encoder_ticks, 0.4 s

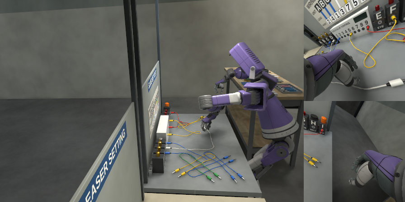R joints 143 86 -113 125 66 -70 53, 458 -350 225, 0 0 -100, 98 -18 0, 26, tips 15 26 124, 24 67 125, 6 67 125, -10 40 66. L joints 111 34 -116 129 52 -104 159, 395 152 54, 5 -3 -100, -53 -85 1, 26, tips 15 -26 124, 24 -67 125, 6 -67 125, -10 -40 66. Torso joints 441. Base. Camera -213 1820 899, 53 -79 -32, -84 -54 -5
3680,3028,765,3465,2801,1256,2649,26,15,26,124,24,67,125,6,67,125,-10,40,66,3310,2438,728,3515,2643,869,3854,26,15,-26,124,24,-67,125,6,-67,125,-10,-40,66,441,0,0,2048

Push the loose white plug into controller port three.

3681,3026,765,3469,2801,1252,2653,26,15,26,124,24,67,125,6,67,125,-10,40,66,3310,2442,726,3518,2640,870,3854,26,15,-27,124,23,-67,125,6,-68,125,-10,-40,66,441,14,-45,2001
